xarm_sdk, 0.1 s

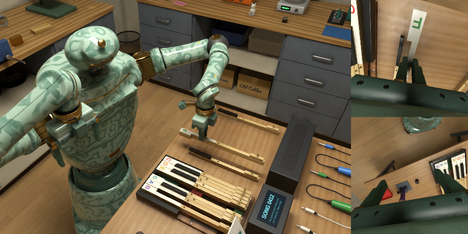R 345 -224 1106, 0 0 -100, 0 100 0, 110. L 457 211 894, 1 -1 -100, -18 98 -1, 11. Base. Camera 903 -477 1707, -49 57 -66, 77 64 -1
right.set_servo_cartesian([345.0, -224.1, 1105.8, -180.0, -0.1, 180.0])
right.set_gripper_position(850)
left.set_servo_cartesian([457.4, 210.9, 894.4, -179.5, 0.6, -169.5])
left.set_gripper_position(87)
base.move(0.0, 0.0, 0.0)

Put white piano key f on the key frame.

right.set_servo_cartesian([345.3, -224.5, 1105.6, -180.0, 0.0, 180.0])
left.set_servo_cartesian([466.0, 171.3, 918.1, -179.8, 0.1, -169.5])
left.set_gripper_position(2)
